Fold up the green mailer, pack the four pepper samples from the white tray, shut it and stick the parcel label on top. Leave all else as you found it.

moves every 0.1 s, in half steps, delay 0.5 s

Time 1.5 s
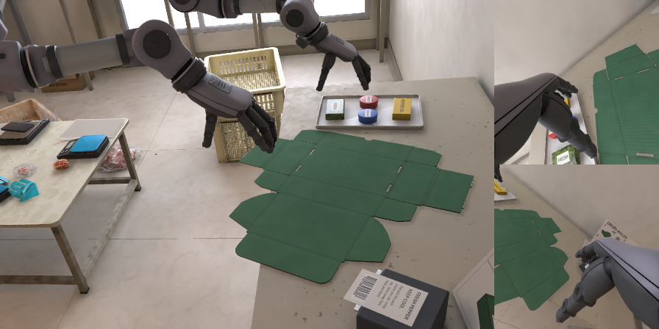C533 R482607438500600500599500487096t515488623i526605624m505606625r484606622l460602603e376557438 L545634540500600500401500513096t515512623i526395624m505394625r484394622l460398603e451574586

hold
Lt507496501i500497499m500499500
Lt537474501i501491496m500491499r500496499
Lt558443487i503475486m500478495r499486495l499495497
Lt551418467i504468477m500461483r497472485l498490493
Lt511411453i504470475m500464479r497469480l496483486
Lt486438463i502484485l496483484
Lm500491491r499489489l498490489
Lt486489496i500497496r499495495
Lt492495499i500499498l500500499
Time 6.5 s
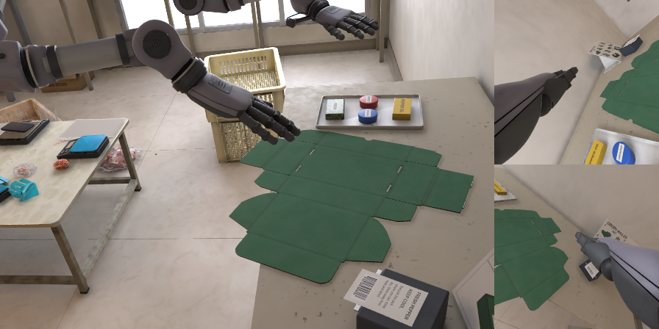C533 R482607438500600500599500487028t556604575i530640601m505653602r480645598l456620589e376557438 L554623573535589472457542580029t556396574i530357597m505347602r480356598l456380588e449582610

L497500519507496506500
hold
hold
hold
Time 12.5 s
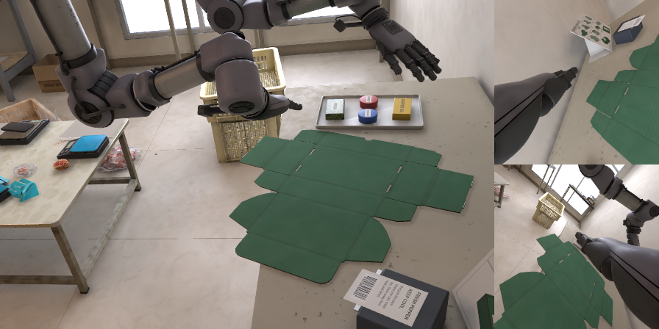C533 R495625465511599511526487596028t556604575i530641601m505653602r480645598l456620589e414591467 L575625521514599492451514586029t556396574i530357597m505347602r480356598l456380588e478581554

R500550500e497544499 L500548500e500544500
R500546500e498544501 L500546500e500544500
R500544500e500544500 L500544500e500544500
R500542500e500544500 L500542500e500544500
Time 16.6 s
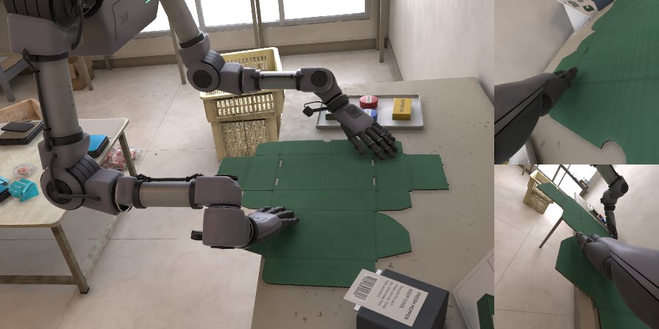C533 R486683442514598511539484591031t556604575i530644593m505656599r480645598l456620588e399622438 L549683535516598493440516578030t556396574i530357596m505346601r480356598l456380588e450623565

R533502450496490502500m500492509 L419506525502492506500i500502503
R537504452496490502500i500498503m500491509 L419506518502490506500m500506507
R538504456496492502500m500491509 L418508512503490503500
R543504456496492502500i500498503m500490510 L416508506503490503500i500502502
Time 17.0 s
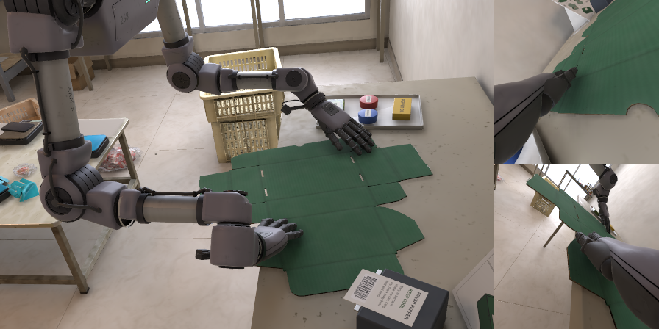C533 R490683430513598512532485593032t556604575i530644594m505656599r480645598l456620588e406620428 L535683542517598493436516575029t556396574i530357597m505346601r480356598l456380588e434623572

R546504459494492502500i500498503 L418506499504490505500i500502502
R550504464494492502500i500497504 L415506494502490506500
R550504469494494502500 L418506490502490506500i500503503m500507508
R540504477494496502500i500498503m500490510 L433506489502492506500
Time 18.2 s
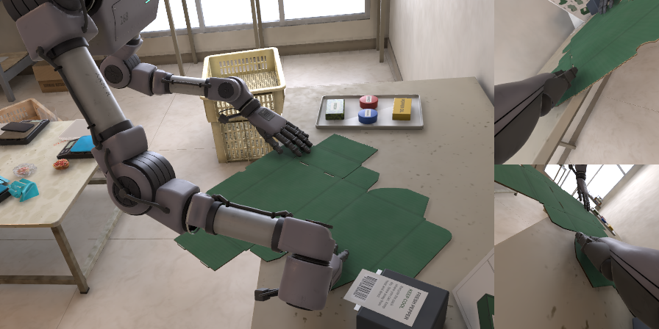C533 R511683412512598514517484597030t556604575i530643597m505654602r480645598l456620588e440611419 L498683544518598496424516563029t556396574i530357597m505346601r480356598l456380588e396613567

L545456488503526501500i500500501
Ri500498501 L560478484503534501500i500498498m500496496
Ri500497502 L567494479501538502500m500494494
Ri500497503 L567498479498538501500i500499498m500494494
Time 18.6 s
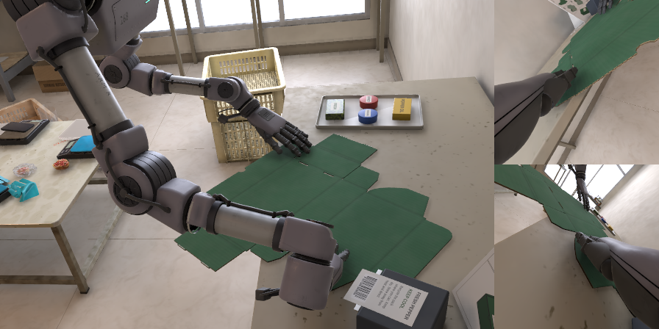C533 R511683412512598514517484597030t556604575i530643597m505653602r480645598l456620588e440611419 L498682544517598496425516564029t556396574i530358597m505347602r480356598l456380588e397614568

L565500480498536501500
Ri500499502 L565500480500536500500
Ri500498502 L565500480500536500500
Ri500498503 L565500480500536500500
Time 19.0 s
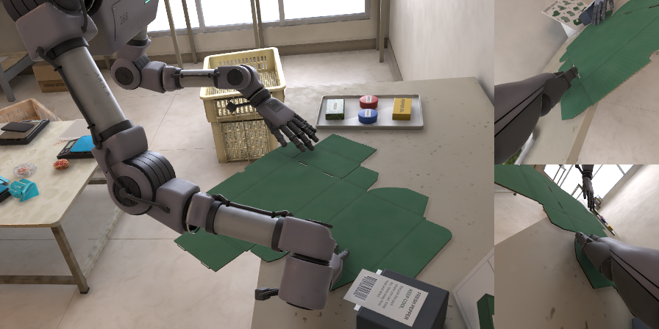C533 R511683412512598514518484597030t556604575i530643597m505654602r480645598l456620588e440611419 L507676541515599495439514578026t556396574i530358599m505351606r480356598l456380588e411619572

Ri500497503 L565500480500536500500
L567500479498538501500
Ri500498502 L563502480498536501500
R497508499494502502500i500497503l500500499 L560504482500534500500
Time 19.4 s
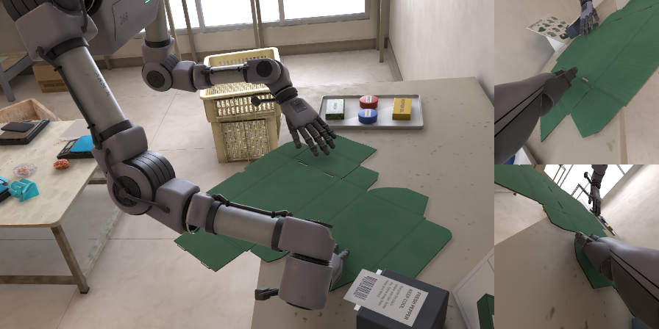C533 R511683412512598514518484597029t556604575i530643597m505653602r480645598l456620588e440611419 L522676535513599490464514592029t556396574i530357597m505347602r480356598l456380588e431623573

R493508499494508502500 L538514487500522500500
R487508501494516502500 L515526494
R479508502494520502500i500498504l499503496 L496536500
R483508501495522504500 L492534501500498500500
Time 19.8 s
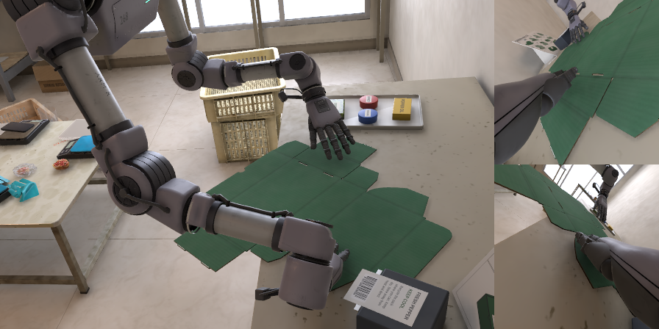C533 R511683413512598514518484597029t556604575i530642597m505653602r480645598l456621587e440611419 L534676532510599487487514598029t556396574i530357597m505347602r480356598l456380588e453622570

R508508492495530504500i500499502 L483522501500494500500
R532506489494536502500i500499501 L466510506502490499500i500500501
R538506513493540503500 L455506516502490499500
R533508543493540503500m500491508 L454506530503494501500
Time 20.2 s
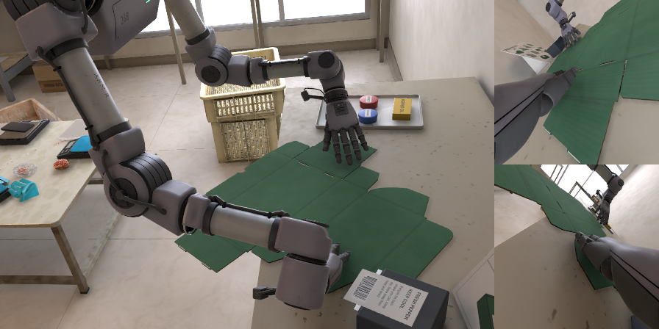C533 R510683413513598514524484596029t556604575i530642598m505653602r480645598l457619590e435613419 L541680529508599486500514599029t556396574i530357597m505347602r480356598l456380588e462620567

R540510559494534502500i500500499 L456504540503496501500
R553512556495528504500 L457504542504494500500i500503503m500503503
R566510544493520505500i500501498m500491508 L457504537503490501500
R568508539493514505500 L454504536503488501500m500504504
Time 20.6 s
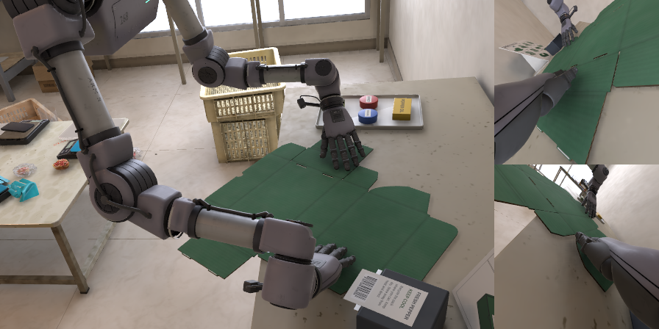C533 R513683411515598511543483589029t556604575i530642599m505652603r480645598l456620588e431615420 L537683530509599485495515599031t556396574i531355595m505344599r480356598l456380588e455622569

R561508548493510505500i500501498 L457504542503490501500m500504505
R549510560493510505500i500501497 L464504545504492500500
R535510559493508505500i500502497m500492508 L474504543i500503503m500504505
R520510548494506507500i500502496m500493508 L480504534503498501500m500506506
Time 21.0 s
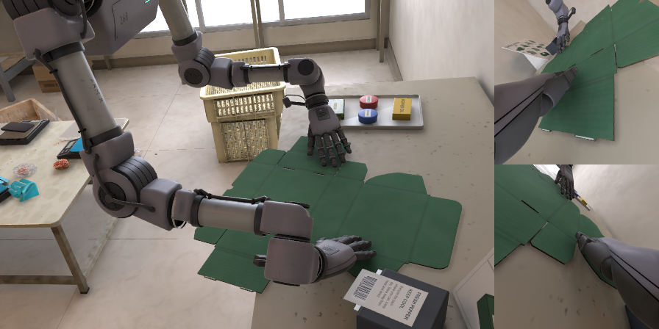C533 R523683421517598509561483577028t556604575i530642599m505652603r480645598l456620588e434618430 L529683536510598486491515598031t556396574i530355595m505344599r480356598l456380588e445622577

R507510527i500502496 L487506521i500504504m500506507
Ri500503495m500493507 Lm500506507
Ri500503494m500495506 L493504505504500500500i500504504l500500499
Ri500504493 Lm500506507
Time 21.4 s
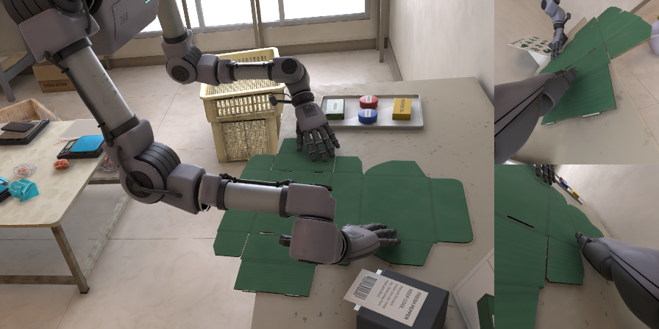C533 R535683431518598507566483573028t556604575i530641599m505651604r480645598l456620588e442617438 L522683543511599487483515597031t556396574i530355595m505344599r480356598l456379588e437621585

Ri500504493m500495506 Li500503504m500506507
R496508506i500504492m500495505 L494506507m500506507l499497496
R493510516i500503496m500495506 L490508517
R491512525i500501499 L482510525m500506506
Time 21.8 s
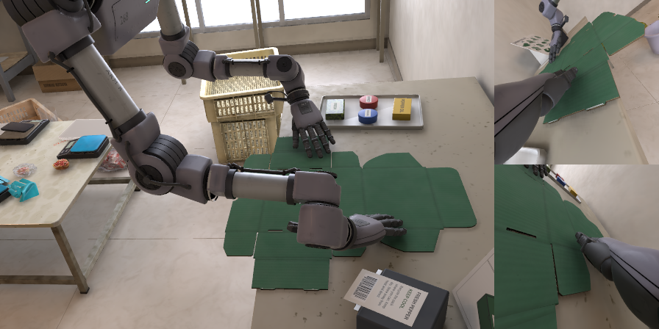C533 R537683435518598506567483572029t556604575i530643598m505652603r480645598l456620588e443617441 L520683546511598486483516597030t556396574i530357596m505345600r480356598l456379587e436620588

R490512528m500495505 L481510527m500506506
R490506523m500493507 L483506522505500502500
R492482512m500492508 L489482515m500507508
R485458506496496506500m500493507 L496456512505502502500
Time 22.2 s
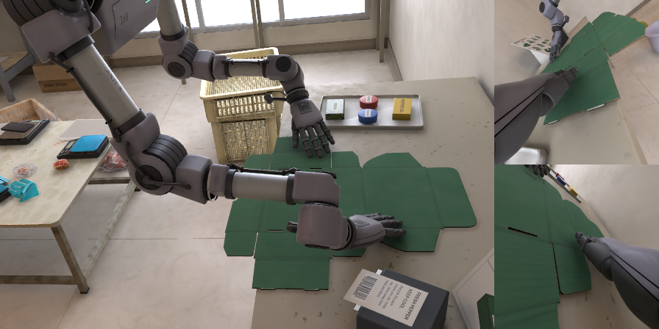C533 R537683435517598506567484572031t556604575i531645594m505654602r480645598l456620588e443617442 L520683546511598486482516597029t556396574i530357597m505346601r480356598l456381589e436620589

R451460501496492506500 L520446518503512507500i500501501m500505505
R414474496498486505500m500502497 L550452523500520511500i500498498m500497497
R389490494500484506500m500506493 L575472525497524508500i500498497m500495494
R385492493500482506500m500507492 L581492523496520502500i500498498
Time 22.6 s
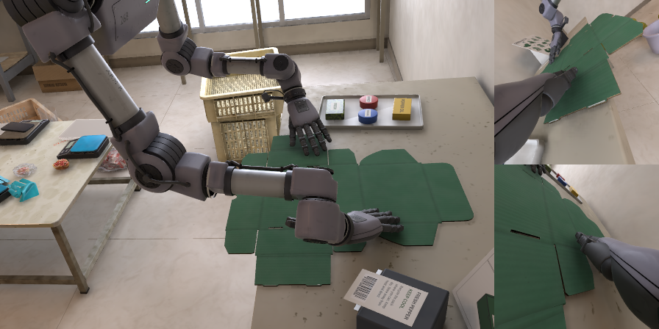C533 R536682439517598506568484572030t556604575i531646594m505651605r480645598l456620588e441618445 L518682550511598486482516597028t556396574i530358598m505348603r480356598l456380588e434618593

R383492494500482506500 L587508516494514496500
R387490494500482506500m500505494 L584520511494510492500m500499499
R386492495500482506500 L584526509495508487500
R386492495500482506500m500504495 L577526507495508487500
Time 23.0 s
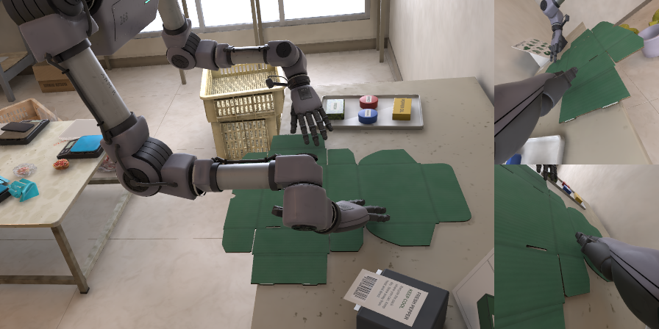C533 R522676439514599505562487577027t556604575i531646594m505645611r480645598l456620588e428622444 L526673555504599486493515599027t556396574i530358598m505349605r480356598l456380588e446616597

R384492498501482508500m500504495 L549518504
R387494503503484507500 L520508501
R393500524502486506500
R399510548502486504500
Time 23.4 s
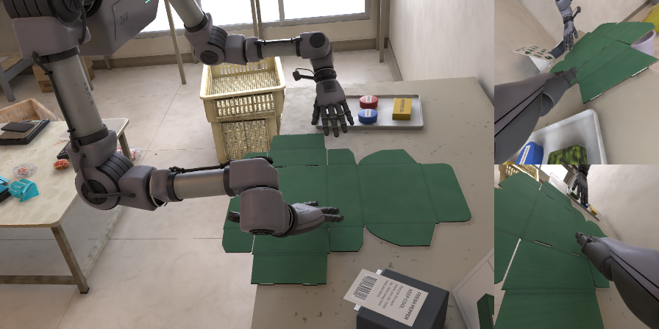C533 R501674438510599506554489583029t556604575i531646594m505648608r480645598l456620588e408623439 L541675557507598481501519598029t556396574i530357597m505347602r480356598l456380588e466614590

R419518572501490502500
R436524580501494502500m500504496
R463534556499496498500 L500502500
R487542521500498494500 L498506496
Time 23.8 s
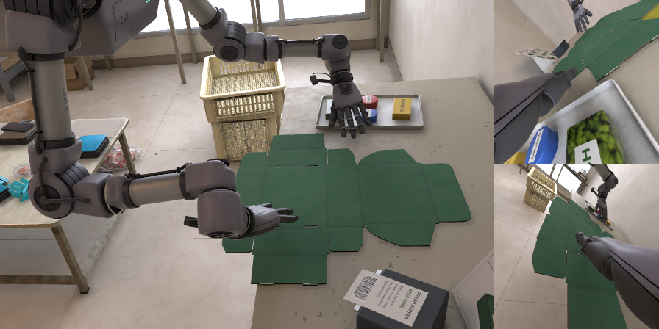C533 R478672439505600507544491589029t556604575i531646594m505649607r480645598l456620588e388619434 L550678557511597479505521598029t556396574i530357597m505347602r480356598l456380588e474612587

R504538498498500486500m500504495 L500510489
R505530496497500477500m500502497 L500510489
R504528498497500471500 L500510494
R504530500496500469500m500500499 L498508490
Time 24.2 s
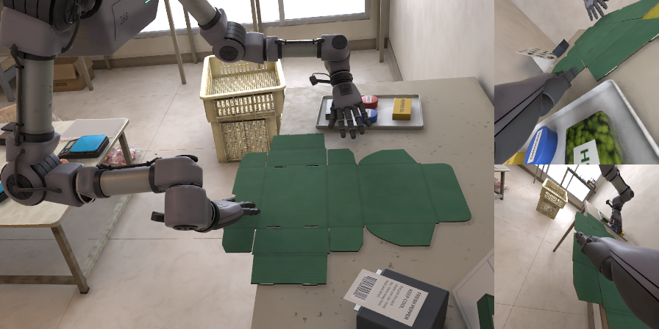C533 R462676453504600508539491592030t556604575i531646594m505651606r480645598l456620588e378617450 L550678558511597479505520598029t556396574i530357597m505347602r480356598l456380588e473612587

R504530500494500470500 L494510455496500502500
R504528498495500472500m500501498 L493512419493498505500
R503516497497500482500m500501498 L490512396492498508500
L493510395490498508500
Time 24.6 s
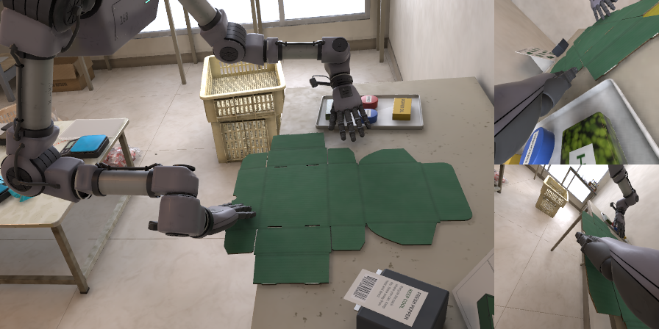C533 R462684454516598507537488592032t556604575i531646594m505654601r480645598l456621588e375616450 L550680556511597479505520598029t556396574i530357597m505347602r480356598l456380588e474612585

Rl500499500 L506506400489498509500
Rm500501497 L523502404488498507500
Rm500501496 L539500406484498509500
R502498499m500502495l499504495 L546498416484498509500
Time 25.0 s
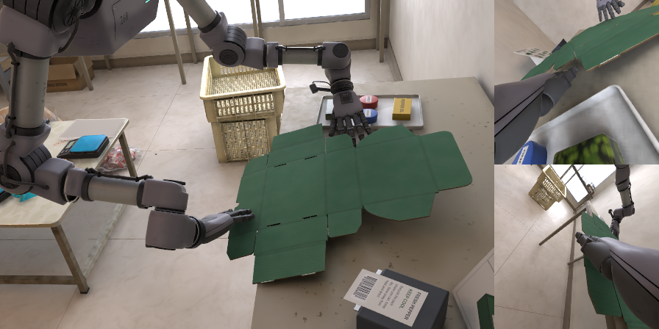C533 R464689453537593504534483593031t556604575i531646594m505653602r480645598l456621587e371614449 L548683542508597476503524597029t556396574i530357597m505347602r480356598l456380588e473614577

R504482505505506511500m500502495l499504495 L533494448489500505500
R507464506509510522500m500502495 L513494479494500500500
R507450506514514529500m500500501 L497498499
R509450507514516529500m500500502
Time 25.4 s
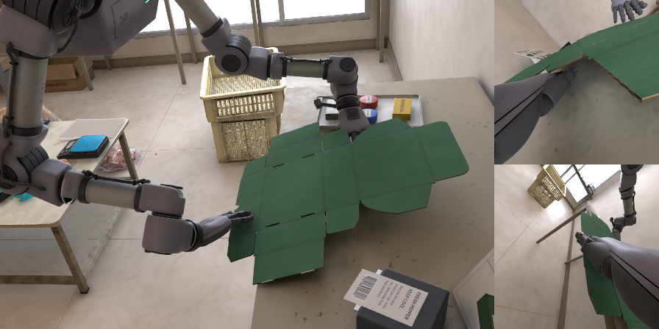C533 R464689453537593504533483593032t556604575i531646594m505654601r480645598l457618591e371614449 L551684521502594467500533594029t556396574i530357597m505347602r480356598l456380588e482611563

R517454510515518526500m500500502 L502496499
R524458516517520521500m500497504 L502496499498500501500m500499500
R531468522519524516500m500497504 L500496500
R537478526519528509500 L500496500498500501500
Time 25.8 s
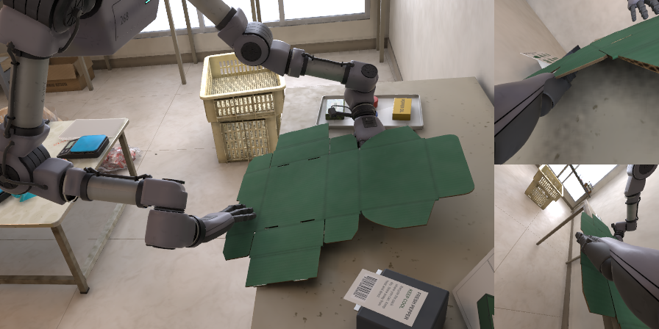C533 R465683454526596508541482589033t556604575i531646594m505656596r480645598l456619589e373615450 L555683514500592462499538592029t556396574i530357597m505347602r480356598l456380588e490605559

R548488528517530504500 L500496500497500499500m500501501
R556496527515530500500 Lm500502502
R570510519510524498500 L501496502
R578526507506516498500 L500496500498500501500m500500499
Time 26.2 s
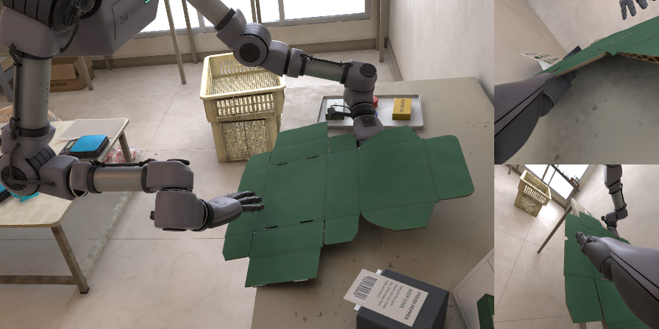C533 R469674458512598517556479580031t556604575i531646594m505654601r480645598l456619589e376617452 L556682514500592461499539592029t556396574i530357597m505346602r480356598l456380588e490606559

R558538500504508498500 L497498497m500499498
R527544498 L494502496496500500500m500498497
R504546498 L488506496
R497546499r500500499 L486506497496500502500i500499499
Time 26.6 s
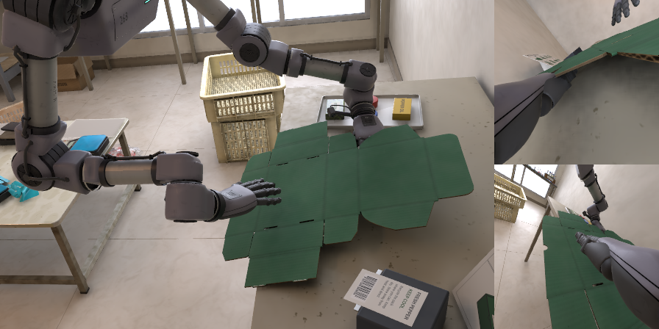C533 R480674463515596524571472564031t556604575i531646594m505653602r480645598l456619589e383619459 L555681514501592460499540592028t556396574i530357597m505348604r480356598l456380588e490606559

R496546495495500504500l499502497 L490502496m500501501
R489546489491500510500r500498503l499502497 L490502496496500500500i500500499m500500501
R488536492490500513500m500494508r501495506l500501497 Li500501500
R489528494i500497504m500492510r501494508 Li500500499
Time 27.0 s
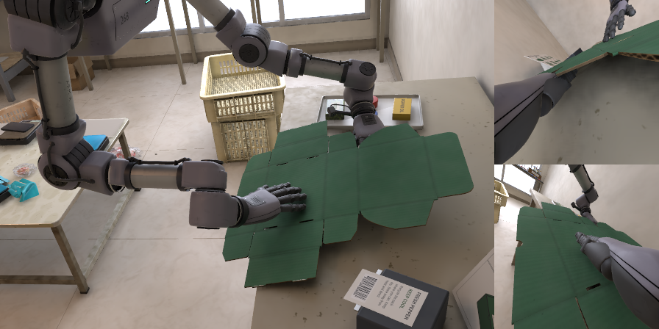C533 R488682463517595526573470561032t556604575i531646594m505655600r480646596l456620588e392621459 L554682513500591458499542591029t556396574i530357598m505346601r480356598l456380588e489607560

Rr501494508 Li500499499
Ri499495506m500491512r501492510l501497503
R490520496m500489513r501493508l500498500
Ri499494507m500489514r501492509l501496503 L498494496
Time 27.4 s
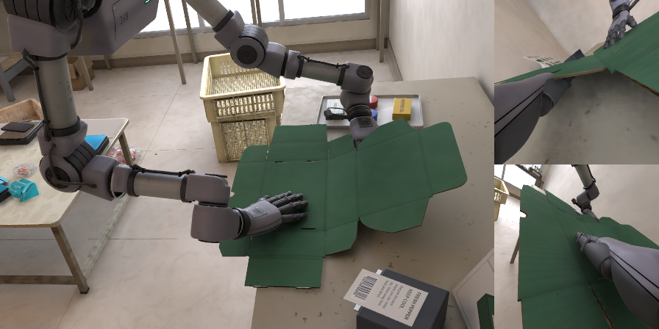C533 R488687462518595525572470562035t556604575i531648591m505660594r479650590l455623584e392622458 L553683513500590456499544590029t554396574i530357597m505346601r480356598l456380588e487608560

R486524493494502518500i499493508m500490512r501492510l501498501 L495482487501504502500
R488524492492502518500i499494507m500489512r501492509l500498500 L492466480504510500500t502501500
R486524493i499494507m500489513r501491510l500498501 L481454486509510501500
Rm500488514r501490512 L471450499512508502500
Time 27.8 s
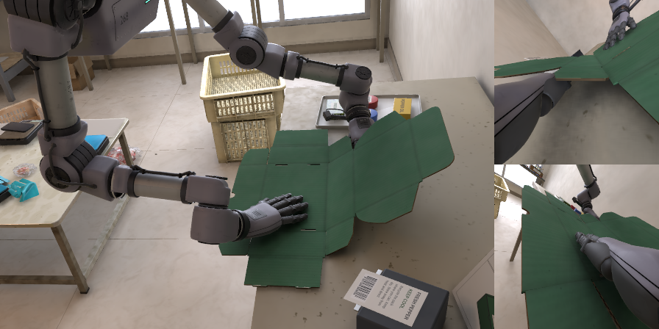C533 R489687462519595524572470562035t556604575i531647592m505659595r479649591l455624584e392622458 L553683513501590456499544590029t555396574i530356596m505346602r480356598l456380588e487608560

Ri499493508m500487515r501490512l500498503 L459454510512510502500t503501499
Rm500484517r501489513 L458454513512514502500t502500499
Ri499492508m500483518r502487514l501498504 L455460516516516507500t502500499
Ri499492509m500482518r502486515 L450470514520514511500t502500500
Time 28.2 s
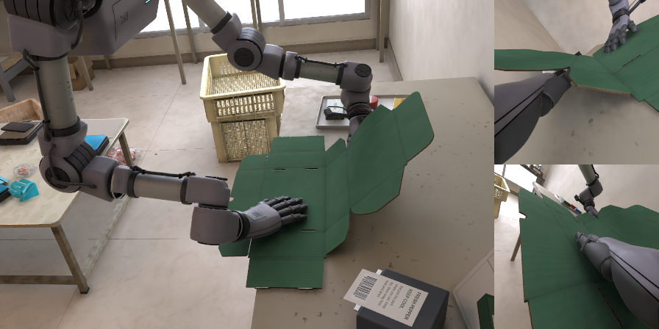C533 R488688461518596523572471563033t556604575i531646593m505658596r479649592l455623582e392622457 L552677510499591459504541591029t554396575i530356596m505346602r480356598l456380588e483611559

Rr502486515l501498503 L445478514521512513500t505502500
Rm500482518r502486515l501498503 L443486513523510514500
Ri499492509m500481518r502485515l500500501 L441496514525508513500t504502500
Rm500481518r502484516l500500501 L441502514525508513500t505502500
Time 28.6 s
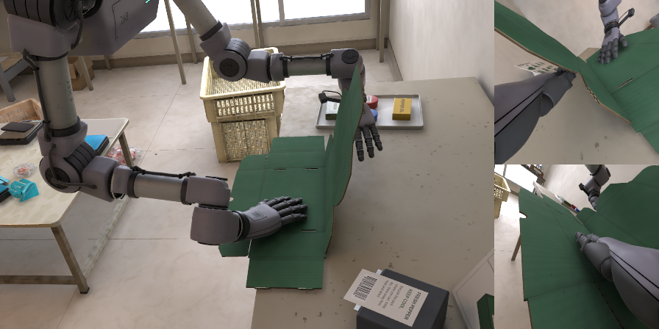C533 R488687461518595524572471563033t556604575i531645594m505658597r479649593l456623583e392622457 L545669513496594467510533594029t553395574i530356596m505346602r480356598l456380588e473616560

Ri499492509m500480518l501498503 L440510512526506506500t506502499
Ri499492509m500480518r502483516 L441516509528504499500t507502499
Ri499492508m500480518 L444524506524500486500
Rm500480518l500499501 L451532507521498476500
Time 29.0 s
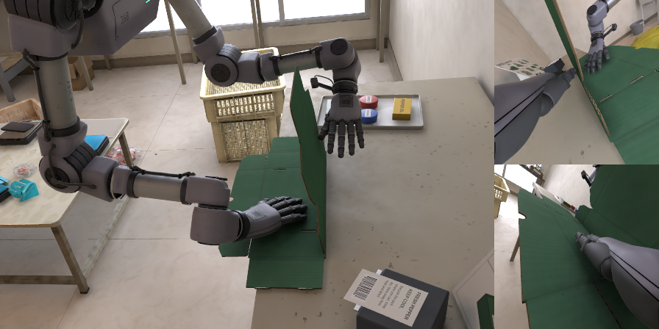C533 R488687462519595524572470562031t556604575i530644596m505656599r480647595l456622585e392622457 L532665517485598486515516598029t553395574i530356596m505346602r480356598l456380588e467618557

Ri499493507m500480518r502483515 L466526506513498479500t501501501i500501501
Rm500480518 L478518500506502493500
Rr502484515 L500502496499506507500t500500501i500503504
Ri499494506l500500499 L520486492492510518500i500503504
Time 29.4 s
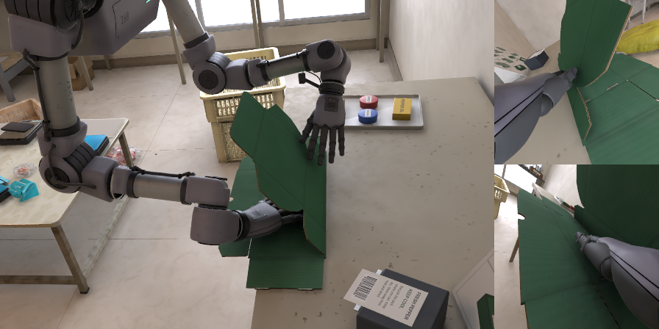C533 R489687462519595524572469562030t556604575i530643597m505654600r480646596l456621586e392622457 L522667520483599503517500599030t556396574i530356596m505346602r480356598l456380588e456621550

Rm500480518 L539480490483508518500t499500500i500503505
Ri499494506 L553480487476504510500t501500500i499504505
Ri499494506l500499501 L557490485471498499500t499500500i500502502l500500499
Rr502483515l500501500 L560500482470494491500
